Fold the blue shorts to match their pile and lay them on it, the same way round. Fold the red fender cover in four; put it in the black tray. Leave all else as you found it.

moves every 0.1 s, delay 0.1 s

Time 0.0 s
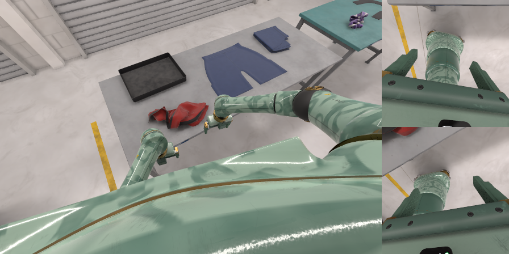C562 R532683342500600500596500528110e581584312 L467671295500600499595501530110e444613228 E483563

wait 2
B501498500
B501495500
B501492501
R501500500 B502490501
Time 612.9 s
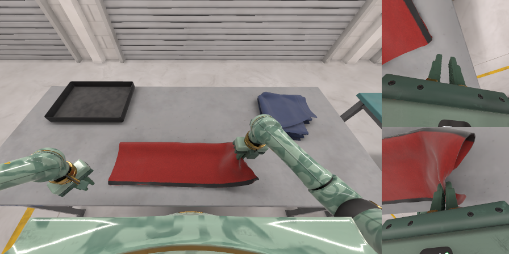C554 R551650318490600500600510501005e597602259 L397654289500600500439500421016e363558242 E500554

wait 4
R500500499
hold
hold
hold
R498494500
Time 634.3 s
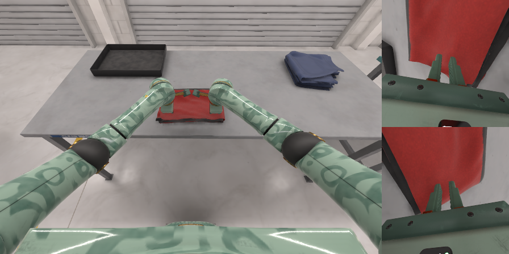C554 R525636381500585553500447585017e569586294 L472636380500585553500553415016e433590290 E500554

R500510502 L500510502
R500507501 L500507501
R500504500 L500503500
hold
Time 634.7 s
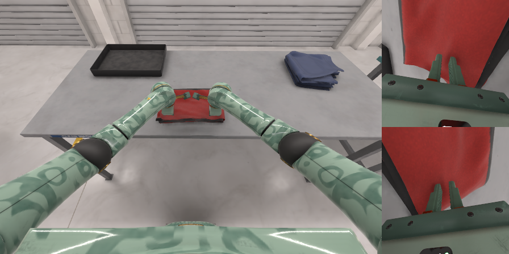C554 R525641381500585553500447585017e567586294 L472640381500585553500553415016e435589291 E500554

R499499500
hold
hold
R501500500 L500500500
R501501500
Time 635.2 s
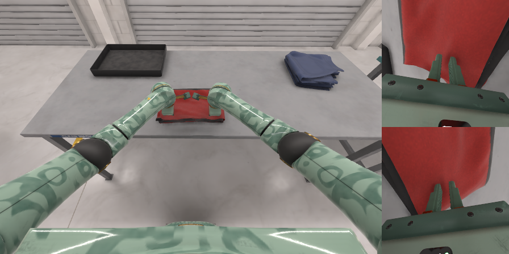C554 R524641382500585553500447585017e566586294 L472640381500585553500553415016e435589291 E500554

R500501500 L500500500
R500501500
R500501501
R500501501 L500500500
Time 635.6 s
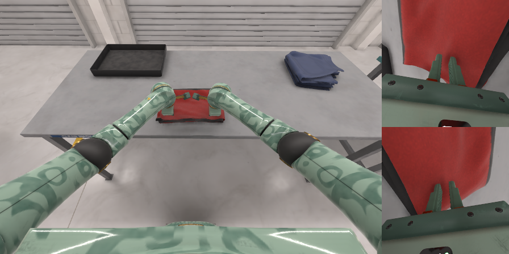C554 R525641382500585553500447585017e566586294 L472641382500585553500553415016e435589291 E500554

R500501500
L500500499
R500501496 L500500495
R500501491 L500501491
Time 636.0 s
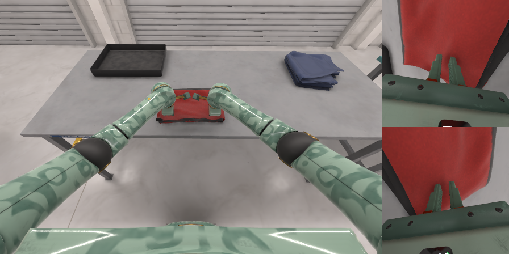C554 R525642382500585553500447585016e566586294 L472641382500585553500553415016e435589291 E500554

R500501489 L500501489
R500502488 L500501488
R500502488 L500501489
R501503489 L500503491
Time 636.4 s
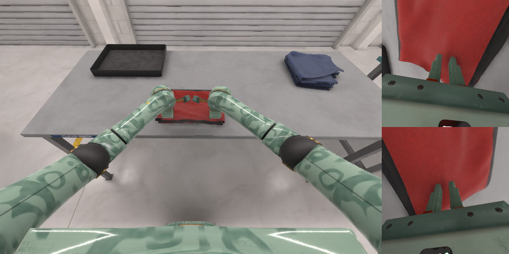C554 R524642378500585553500447585016e568588292 L472641378500585553500553415016e433592288 E500554

L500503495
hold
R500504499
L500500501
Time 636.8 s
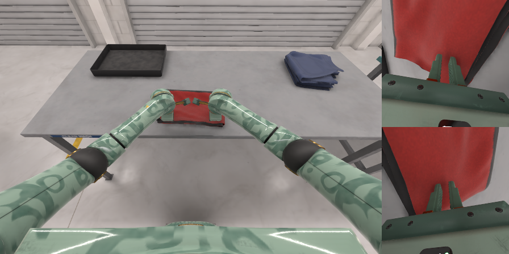C554 R525642376500585553500447585015e570589291 L472642375500585553500553415015e432594286 E500554

hold
hold
L500497502
L500494504
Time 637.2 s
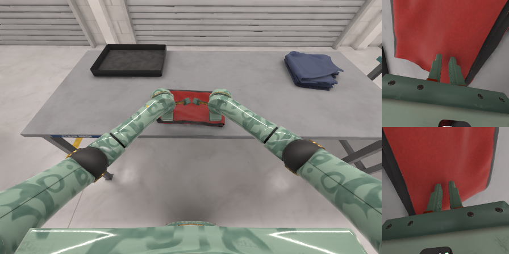C554 R525642376500585553500447585015e570589291 L472642375500585553500553415016e432594287 E500554

L500495506
R500503498 L500498508
L500499509
L500500509
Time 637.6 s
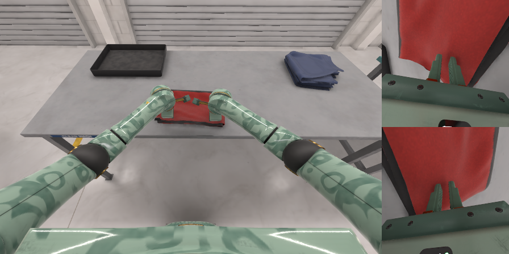C554 R525642376500585553500447585015e570589291 L472641378500585553500553415016e433592288 E500554

L500502506
L500504504
L500504501
hold
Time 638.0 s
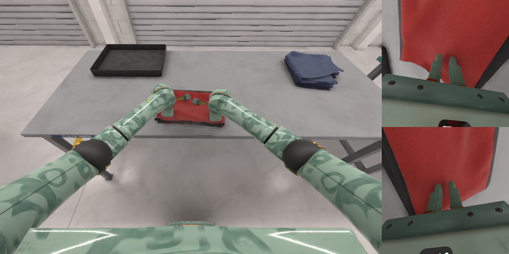C554 R525642376500585553500447585015e570589291 L472642381500585553500553415016e435590290 E500554

hold
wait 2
L500501501
hold
hold
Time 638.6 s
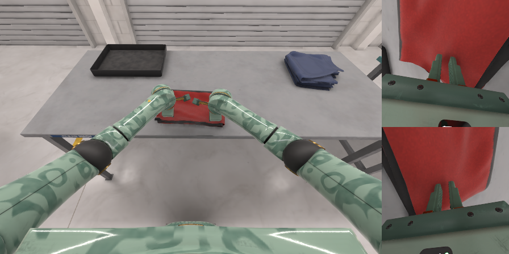C554 R525642376500585553500447585016e570590291 L472642381500585553500553415016e435590290 E500554

R500504500
hold
R500503499 L500501500
hold
R501504497 L500501497
R501504492 L500502492
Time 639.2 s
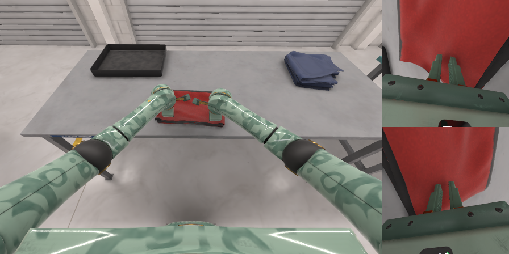C554 R525642376500585553500447585015e570589291 L472642381500585553500553415015e435590290 E500554

R500505488 L500503488
R500506488 L500504487
R501507489 L499506487
R501508489 L499507487
